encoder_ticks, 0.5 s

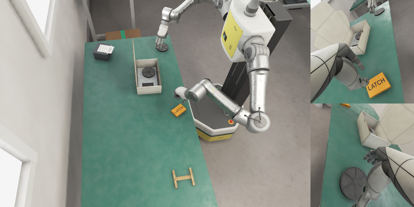R joints 7 69 -23 126 73 -55 -15, 485 -328 53, 0 0 -100, 55 83 0, 104, tips 8 -20 127, 24 123 129, 6 123 129, -11 123 126. L joints 15 69 -21 134 77 -63 -7, 483 280 127, 0 0 -100, -51 86 0, 13, tips 15 -30 134, 16 -71 135, 7 -47 80, -11 -43 71. Torso joints 693. Base. Camera 785 1025 1296, -10 -53 -84, -99 16 1
2132,2828,1791,3485,2883,1423,1872,104,8,-20,127,24,123,129,6,123,129,-11,123,126,2218,2834,1815,3573,2919,1332,1968,13,15,-30,134,16,-71,135,7,-47,80,-11,-43,71,693,0,0,2048

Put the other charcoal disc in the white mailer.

2124,2801,1766,3459,2854,1439,1853,104,8,-20,127,25,122,129,6,123,129,-11,123,126,2218,2834,1815,3573,2919,1332,1968,12,15,-30,134,16,-71,135,7,-47,80,-11,-44,71,693,0,0,2048
